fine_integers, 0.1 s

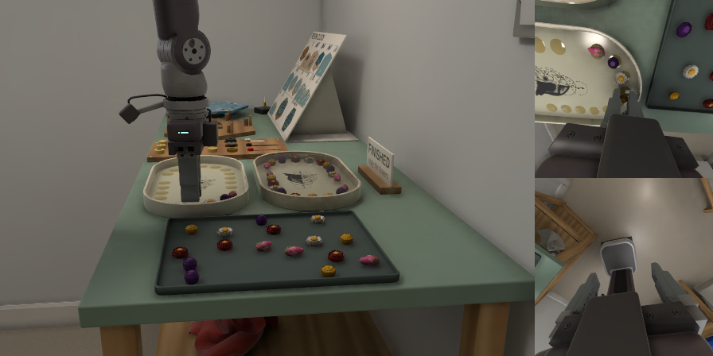R 333 -106 234, 0 0 -100, 0 -100 0, 94. L 226 486 37, 0 0 -100, 46 -89 0, 15. Base. Camera 708 -193 304, -43 86 -28, 89 45 -1
33311,-10606,23420,31406,2,-25,9400,22567,48615,3681,-30494,-7444,-44,1492,0,0,0

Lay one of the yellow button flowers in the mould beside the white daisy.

33317,-10568,23422,31413,1,-16,9400,22541,48622,2444,-30493,-7445,-47,1336,-1,-2,-1
